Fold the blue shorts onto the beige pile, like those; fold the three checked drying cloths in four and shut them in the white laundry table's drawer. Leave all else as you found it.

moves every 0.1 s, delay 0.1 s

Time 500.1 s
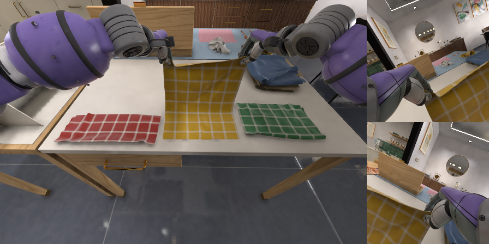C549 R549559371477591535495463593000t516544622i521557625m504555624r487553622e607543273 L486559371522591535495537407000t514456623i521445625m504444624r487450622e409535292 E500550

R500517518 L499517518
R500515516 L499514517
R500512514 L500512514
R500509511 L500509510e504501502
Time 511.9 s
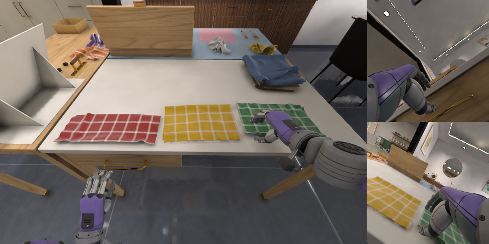C550 R559594323484589543495456590043t515518625i521576626m504576626r487576622e624539235 L436624292500530595500595470039t515480624i521426625m504426625r487426622e390576236 E500550

L500515503e511513495
L500508502501499500500
hold
hold
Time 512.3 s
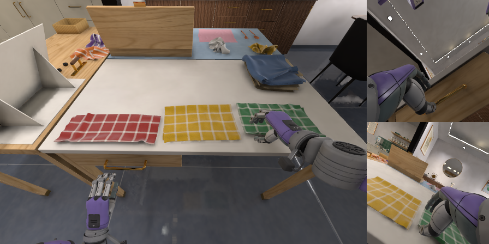C550 R559594324484589543495456590043t515518625i521576626m504576626r487576622e624539235 L436631293500525597500597475039t515480624i521426625m504426625r487426622e395582234 E500550

hold
L500501503
L500502505
L501503509
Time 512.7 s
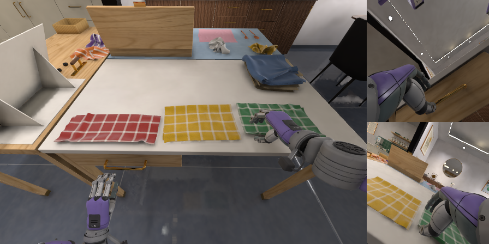C549 R559594324484589543495456590043t515518625i521576626m504576626r487576622e624539235 L436631294499526597500597474039t515480624i521426625m504426625r487426622e395582234 E500550

L500503511
L500504514
L500505516
L501506517
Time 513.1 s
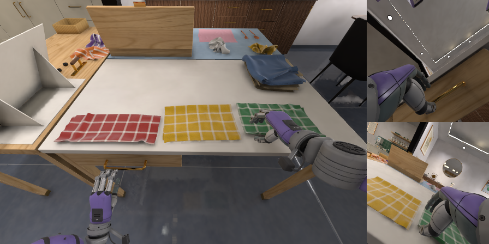C550 R559594324484589543495456590043t515518625i521576626m504576626r487576622e624539235 L436632298499525597500597475039t515480624i521426625m504426625r487426622e396583236 E500550

L501505516t500498500i500502500m500502500r500502500
L501505514t500496500i500503500
L500504513t500499500i500502500
L500503510
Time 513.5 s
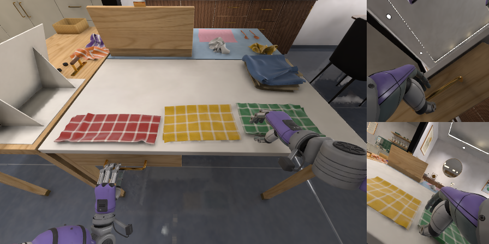C550 R559594324484589543495456590043t515518625i521576626m504576626r487576622e624539235 L436635305499525597500597475036t515478624i521428625m504427625r487427622e399585238 E500550

L500502507t500501500
hold
hold
L500500500
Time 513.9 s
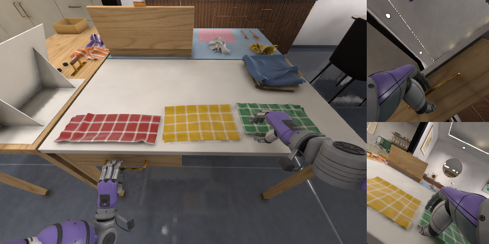C550 R559594324484589543495456590043t515518625i521576626m504576626r487576622e624539235 L436636308499525597500597475035t515478624i521429625m504428625r487427622e400586239 E500550

Lt500498500i500501500m500501500r500503500
Lt501491498i500505499m500503499
Lt500498500i500501500m500501500
Lt500491498i500505499m500503499
Lt499502501i500500501m500501500r500502500
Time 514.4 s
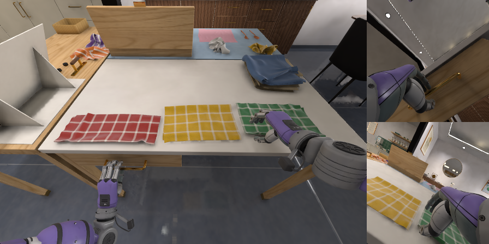C550 R559594324484589543495456590043t515518625i521576626m504576626r487576622e624539235 L436636308499526597500597474028t516473624i521431625m504430625r487430622e400586240 E500550

Lt500497500i500502500
Lt501488497i500507498m500504499r500502500
Lt500501500i500501499m500499500
Lt500493499i500505499m500502500r500503500
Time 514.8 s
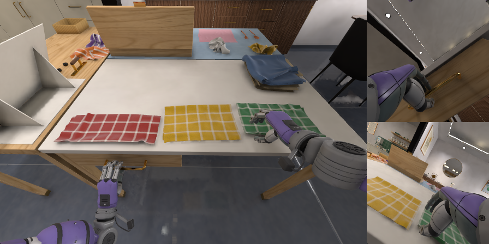C550 R559594324484589543495456590043t515518625i521576626m504576626r487576622e624539235 L436636308499526597500597474017t516466622i521436624m504433624r487432622e400586240 E500550

Lt499506502i500497502m500500501r500502500
Lt500499500i500499500m500501500r500502500
Lt501488497i500506499m500504499
Lt500500501i500503500m500504500r500503500
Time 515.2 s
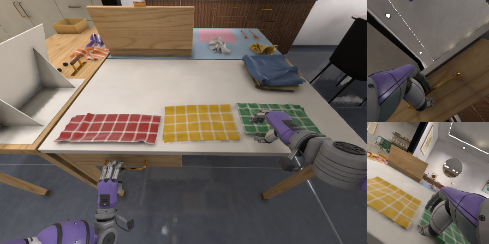C550 R559594324484589543495456590043t515518625i521576626m504576626r487576622e624539235 L436636308499526597500597474019t515468623i521435625m504433625r487435622e400586240 E500550

Lr500503500
Li500497501m500500501r500503500
Lt501494498i500503499m500501499r500501500
Lt502484495i499508498m500503499r500503500
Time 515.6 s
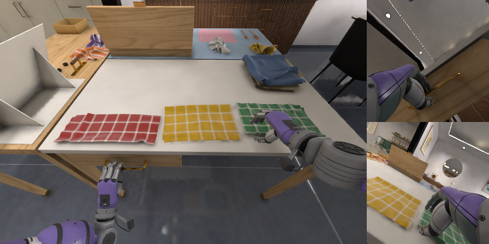C550 R559594324484589543495456590043t515518625i521576626m504576626r487576622e624539235 L436636308499526597500597474016t515467624i521438625m504436625r487438622e400586240 E500550

Lt500499500i500503500m500504500
Lt500495499i500501500m500501500r500503500
Lt501486494i500504498m500503499
Lt502479491i499509496m500504498
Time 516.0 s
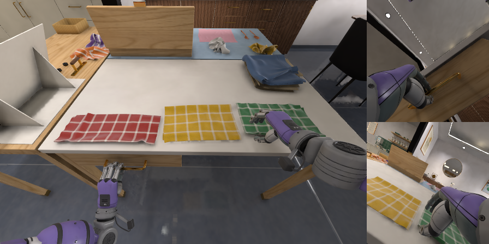C550 R559594324484589543495456590043t515518625i521576626m504576626r487576622e624539235 L436636308499526597500597474007t516463623i521442624m504439624r487441622e400586240 E500550

Lt502483492i500506497m500503498
Lt501487496i500502500m500502500r500502500
Lt501489496
Lt502480491i500507497m500502499
Lt503474487i499510496m500504498
Lt504471485i499511495m500504498
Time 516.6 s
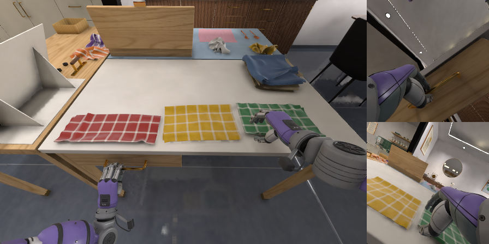C550 R559594324484589543495456590043t515518625i521576626m504576626r487576622e624539235 L436636308499526597500597474000t516460622i521447623m504443623r487443622e400586239 E500550

Lt504470484i499512495m500504499r500501500
Lm500504499r500502500
Lt504470484i500512494
Li500513494
Lr500501500
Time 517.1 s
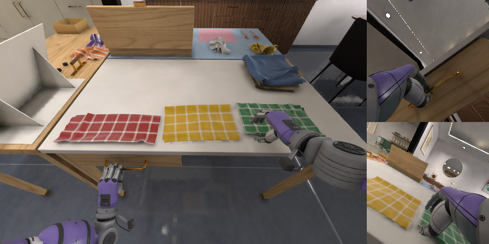C550 R559594323484589543495456590043t515518625i521576626m504576626r487576622e624539234 L436636308499526597500597474000t516458622i520448622m504447622r487444622e401586239 E500550

hold
L501497497i497511495
L501498494499500500500
L501499490
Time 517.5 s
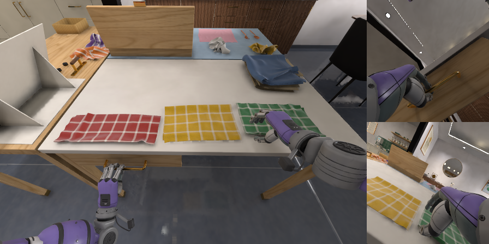C550 R559594323484589543495456590043t515518625i521576626m504576626r487576622e624539234 L436636308499526597500597474000t516458622i523449623m504447622r487445622e401586239 E500550

L500499485i499512494
L500499480498500500500t505471484i500513493r501506498
L500499478497500500500t505470484i500515493m501504498
L500499478497500500500
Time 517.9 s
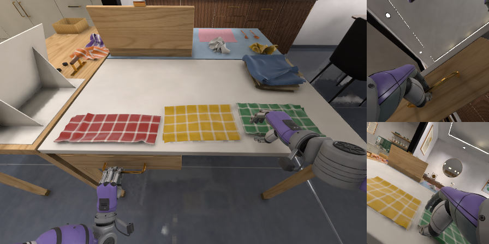C550 R559594323484589543495456590043t515518625i521576626m504576626r487576622e624539234 L436637304499527596500596473000t515456622i519448623m504447622r488446622e400586237 E500550

L500498478496500500500
L501498477496500500500m500504499
L501498477496501500500t506471484
L501498477496501500500i495514493
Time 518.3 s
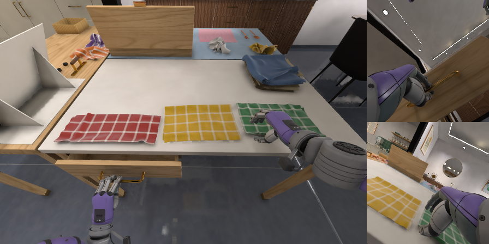C550 R559594323484589543495456590043t515518625i521576626m504576626r487576622e624539234 L436637296499532595500595468000t515456622i525450623m505449622r488448621e397584234 E500550

L501498478495500500500t506470484e492493495
L501498478495500500500i495515492
L501498478495500500500t507470483i497514493
L501497478495500500500m500504498
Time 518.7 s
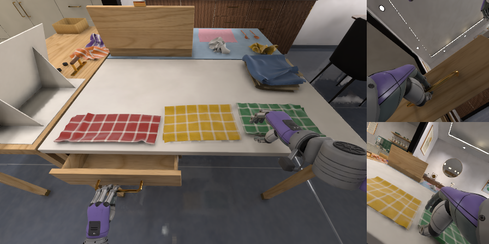C550 R559594323484589543495456590043t515518625i521576626m504576626r487576622e624539234 L436637287500537593500593463000t515455622i522449623m504449622r488448621e394582231 E500550

L501498477495500500500
L502498478495500500500t506469483
L502498477495501500500
L502498477494501500500
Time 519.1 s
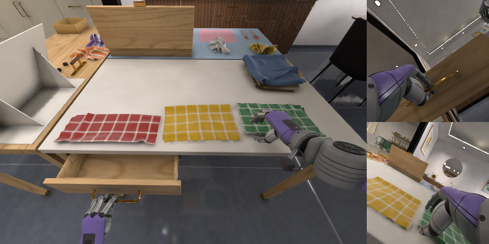C550 R559594323484589543495456590043t515518625i521576626m504576626r487576622e624539235 L436637279499543590501590457000t516455622i527451623m504451622r488448621e392580228 E500550

L502497477494500500500t507469482i493513493
L503497478494500500500i493514493
L502497478494501500500
L501497478494501500500
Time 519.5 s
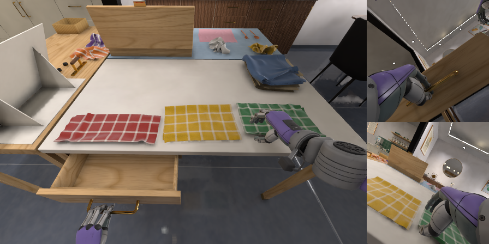C550 R559594323484589543495456590043t515518625i521576626m504576626r487576622e624539234 L436637271499550586501586450000t514455622i521449623m504450622r488448621e391578224 E500550

L501497477494500500500
L502497478494500500500t510469482
L501497481494500500500
L501497484495500500500
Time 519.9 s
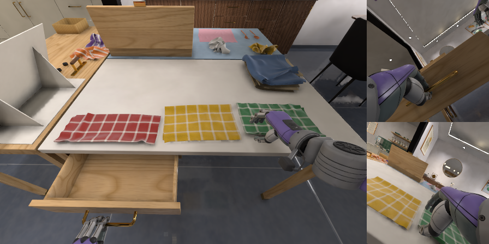C550 R559594323484589543495456590043t515518625i521576626m504576626r487576622e624539235 L436638263500557582500582443000t514455622i519449623m504450622r488448621e389575222 E500550

L502497488496500500500
L502498491
hold
hold
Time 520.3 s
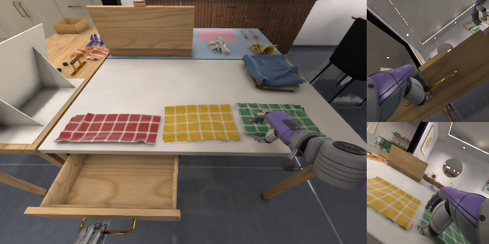C550 R559594323484589543495456590043t515518625i521576626m504576626r487576622e624539235 L436638259500561579500579439000t514455622i519449623m504450622r488448621e388574220 E500550

Lt511469481
hold
L502497496
L502497495499500500500
L502498493r500502499
L502498490498500500500
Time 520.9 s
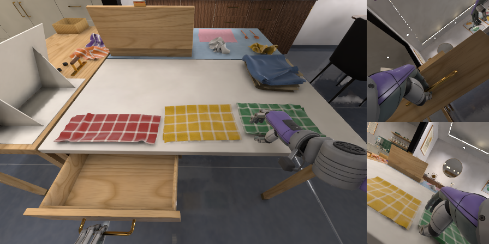C550 R559594323484589543495456590043t515518625i521576626m504576626r487576622e624539235 L436638258500561579500579439000t514455622i519448623m504450622r488448621e388574220 E500550

L502498488t512469481
L502497487497500500500t506470483
L502498486497500500500
L502498485497500500500
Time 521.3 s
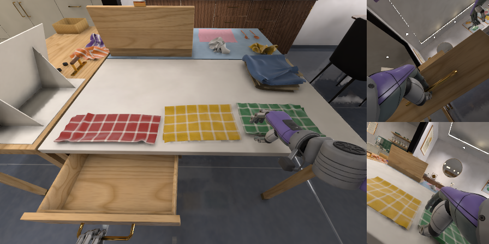C550 R559594323484589543495456590043t515518625i521576626m504576626r487576622e624539235 L436638255499563578500578437000t514455622i519448624m504450622r488448621e388574219 E500550

L502498485
L501498485497500500500
L502498486e499496491
L502498486497500500500e499495489
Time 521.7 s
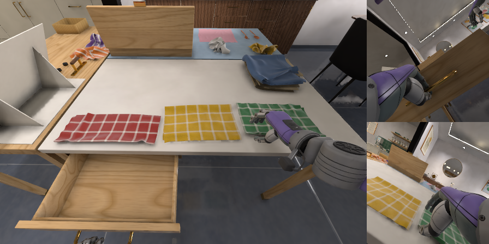C550 R559594323484589543495456590043t515518625i521576626m504576626r487576622e624539235 L436638250499565576500576435000t513454622i519448624m504450622r488448621e388574217 E500550

L502498485497500500500e499496490
L502498485497500500500t508470483e499497491
L502498485497500500500t507470483e499497491
L502498486
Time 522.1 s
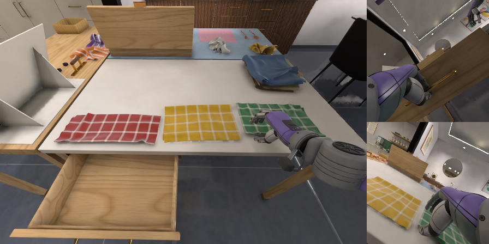C550 R559594323484589543495456590043t515518625i521576626m504576626r487576622e624539235 L436638245499568574500574432000t513454622i519448624m504450622r488448621e388572213 E500550

L502498486498501500500
L502498487498501500500
L502498489498500500500
L502498491498500500500
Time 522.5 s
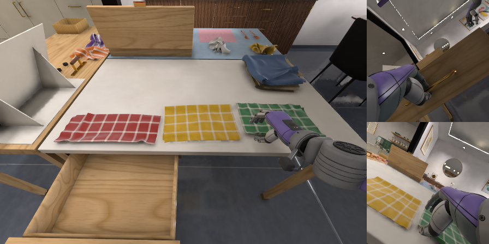C550 R559594324484589543495456590043t515518625i521576626m504576626r487576622e624539235 L436638241500569572500572431000t513454622i519448624m504449622r488448621e388572211 E500550

L502498493498500500500
hold
hold
hold
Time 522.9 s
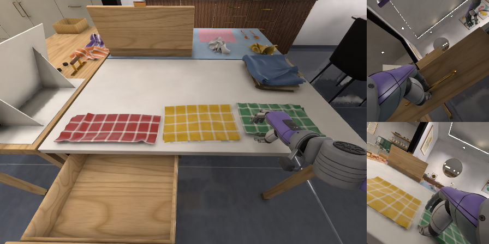C550 R559594324484589543495456590043t515518625i521576626m504576626r487576622e624539235 L436638239500570571500571430000t513454622i519448624m504449622r488448621e388572211 E500550

Lt503484493i501509496m500502499r500501500
Lt500501500i500501500m500501500r500501500
L502499497i500499500m500499500r500499500
Lt500501500i499498500m500498500r500498500
Lt500501500i499498500m500497500r500497500
L500501498
